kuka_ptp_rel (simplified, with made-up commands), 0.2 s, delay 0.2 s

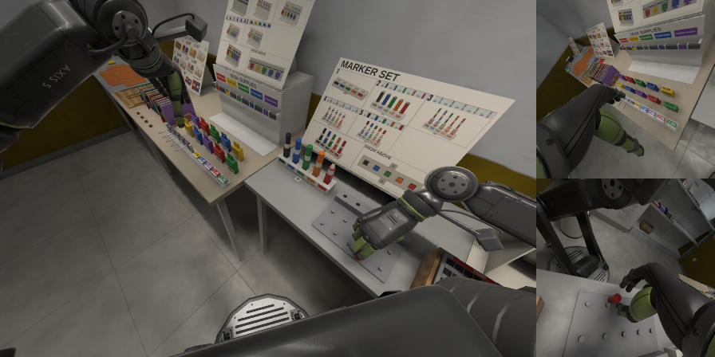R joints 117 108 -124 136 113 -78 -74, 202 -298 66, 0 0 -100, -17 98 0, 30, tips 15 24 124, 24 70 125, 6 69 125, -10 40 66, -21 40 59. L joints 100 28 -70 90 -114 96 -123, 555 98 300, 0 0 -100, -100 0 0, 96, tips 15 12 123, 21 -106 124, 4 -106 125, -13 -107 122, -28 -104 102. Torso joints 378. Base. Camera 97 -19 524, 64 -14 -75, -21 -98 0

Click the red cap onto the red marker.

R: PTP_REL {A1 -0.36, A2 -0.13, A3 -0.57, A4 -0.16, A5 -0.44, A6 0.65, A7 -0.42}
R: GRIP(30.0)
